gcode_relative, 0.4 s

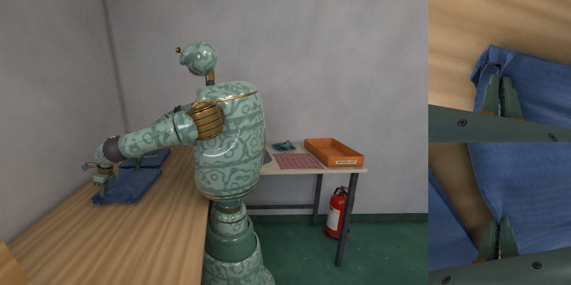R 562 -231 841, 25 2 -97, -5 100 1, 5. L 607 51 841, 28 1 -96, 5 -100 0, 5. Base. Camera -29 863 1357, 10 -95 -31, -100 -9 -4

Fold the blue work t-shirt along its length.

T1 G91 G1 X-0.3 Y0.0 Z0.5 A-0.2 B-0.2 C-0.2 S0.0
T2 G91 G1 X-0.6 Y4.1 Z0.6 A0.1 B-0.3 C-0.2 S7.4
